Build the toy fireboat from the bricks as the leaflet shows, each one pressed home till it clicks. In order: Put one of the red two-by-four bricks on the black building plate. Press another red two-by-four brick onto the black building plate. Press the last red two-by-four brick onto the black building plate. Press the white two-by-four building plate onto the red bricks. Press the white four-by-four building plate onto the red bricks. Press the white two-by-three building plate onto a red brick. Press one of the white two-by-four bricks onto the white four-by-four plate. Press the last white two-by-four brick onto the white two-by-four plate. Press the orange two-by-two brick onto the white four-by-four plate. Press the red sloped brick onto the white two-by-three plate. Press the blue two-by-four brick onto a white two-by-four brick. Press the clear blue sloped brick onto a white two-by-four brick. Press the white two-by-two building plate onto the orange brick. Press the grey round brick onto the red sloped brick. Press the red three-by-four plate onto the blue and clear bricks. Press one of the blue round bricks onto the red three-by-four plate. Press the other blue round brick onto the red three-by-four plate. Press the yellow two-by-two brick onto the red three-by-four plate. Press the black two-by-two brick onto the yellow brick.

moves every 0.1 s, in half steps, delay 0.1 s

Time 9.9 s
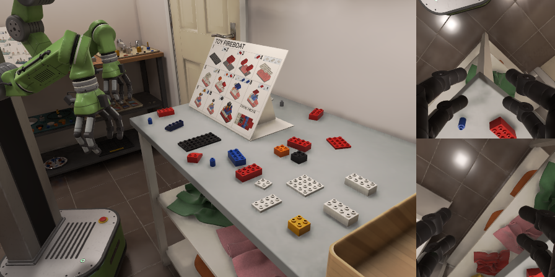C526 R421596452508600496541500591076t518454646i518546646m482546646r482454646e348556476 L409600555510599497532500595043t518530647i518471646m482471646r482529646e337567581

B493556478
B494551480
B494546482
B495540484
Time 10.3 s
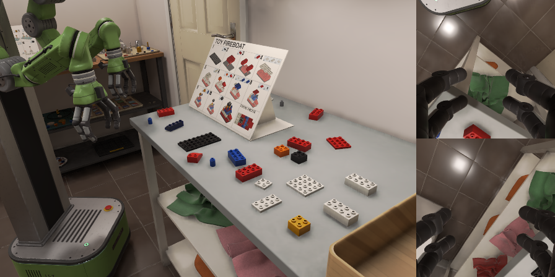C526 R414596470508600495547500588076t518454646i518546646m482546646r482454646e343556500 L409600574510599496538500593043t518530647i518471646m482471646r482529646e339567605

B496534486
B496528489
B497520492
B498513495
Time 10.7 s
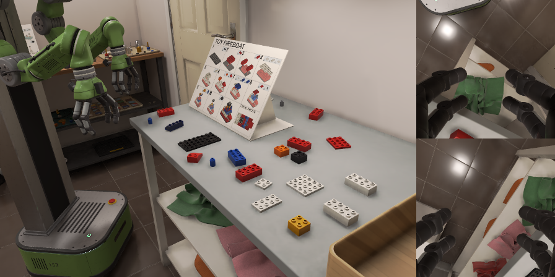C526 R411596480507600495550500586076t518454646i518546646m482546646r482454646e340556514 L409600585509599496541500591043t518530647i518471646m482471646r482529646e341567619

hold
B502504498
B506508495
B512515491
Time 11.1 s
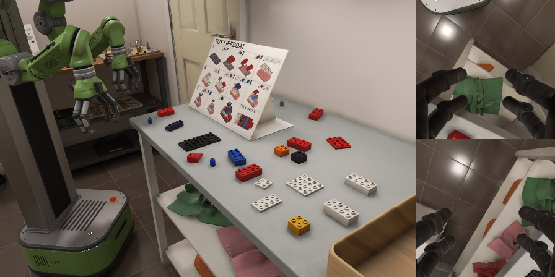C526 R410596481508600495551500586076t518454646i518546646m482546646r482454646e340556518 L410599586510599496542500591043t518530647i518471646m482471646r482529646e342567623

B517523487
B522530483
B526535480
B530540477
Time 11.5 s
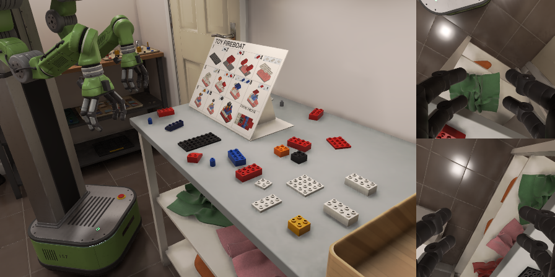C526 R416596487507600495555500583076t518454646i518546646m482546646r482454646e346556525 L420600591509599495546500589043t518530647i518471646m482471646r482529646e352567630

B534545474
B537548472
B540551471
B541553470
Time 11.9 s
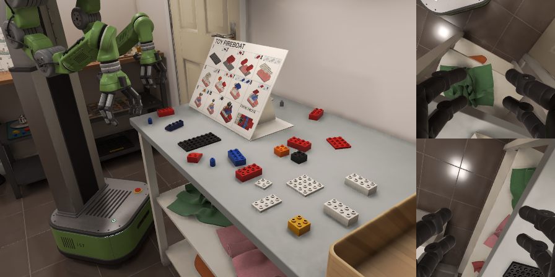C526 R427596496507600495562500579076t518454646i518546646m482546646r482454646e360556539 L440600600509599495553499585043t518530647i518471646m482471646r482529646e374567643

B542554468
B542554468
B541554469
B540552470
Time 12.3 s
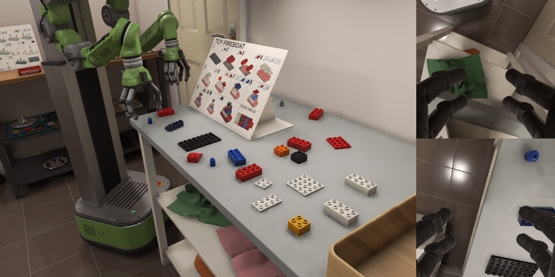C526 R442596506506600494569500572076t518454646i518546646m482546646r482454646e379556555 L465600608508599494561500579043t518530647i518471646m482471646r482529646e403567657

B538549471
B536546473
B532542476
B528537479
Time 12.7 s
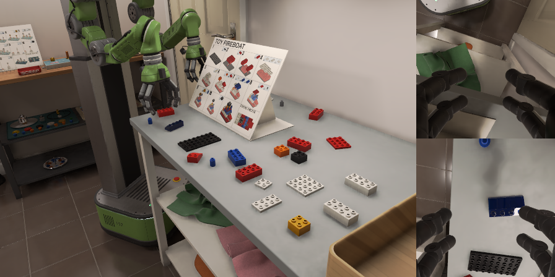C526 R456596513505600493575500566076t518454646i518546646m482546646r482454646e398556568 L488600613508599493568500573043t518530647i518471646m482471646r482529646e431567668

B524532482
B519526485
B514519489
B509512493
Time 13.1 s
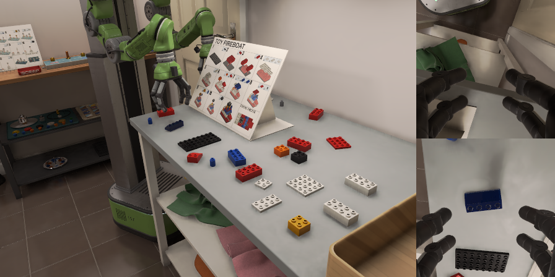C526 R465596517505600493578501562076t518454646i518546646m482546646r482454646e410556575 L502600615507599493572500570043t518530647i518471646m482471646r482529646e449567673

hold
hold
hold
hold
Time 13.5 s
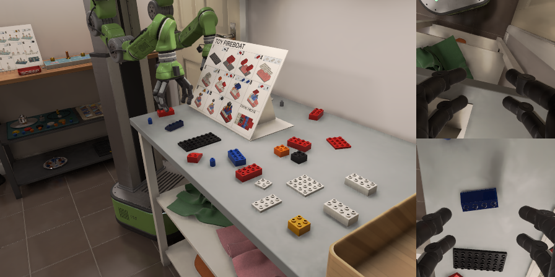C526 R466596518505600493579500561076t518454646i518546646m482546646r482454646e413556577 L503600615507599493572500569043t518530647i518471646m482471646r482529646e453567674

hold
hold
hold
hold
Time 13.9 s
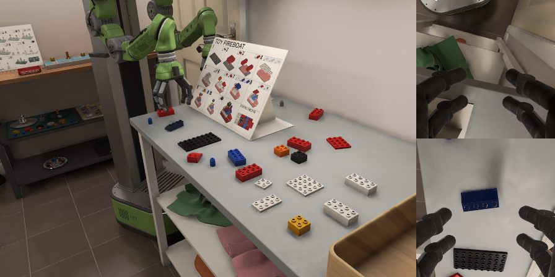C526 R466596518505600493579500562076t518454646i518546646m482546646r482454646e413556577 L503600615507599493572500569043t518530647i518471646m482471646r482529646e453567674

hold
L523500504
L551502504500502498500
L573504490498502498500
